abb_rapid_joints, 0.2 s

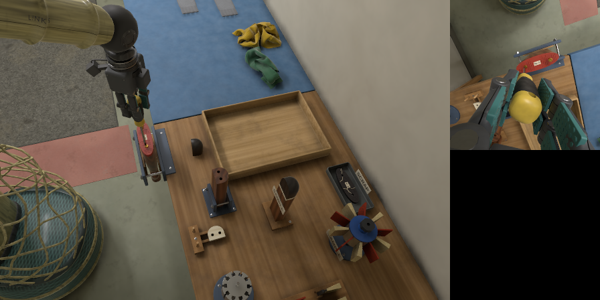R joints 150 7 36 108 -28 -54 67, 641 20 313, 0 -2 -100, 33 94 -2, 30. Torso joints 642. Base. Camera 821 -525 983, 5 53 -85, 100 -2 5
MoveAbsJ [150.2,6.7,35.8,108.3,-28.5,-54.2,66.7], vmax, fine, tool0;
g_MoveTo 30.5;
Set_torso [642.0];
Set_base [0.0,0.0,0.0];

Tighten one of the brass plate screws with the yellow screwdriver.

MoveAbsJ [145.9,12.1,41.8,108.4,-37.1,-57.6,44.6], vmax, fine, tool0;
g_MoveTo 0.0;
Set_base [-0.1,0.0,0.0];
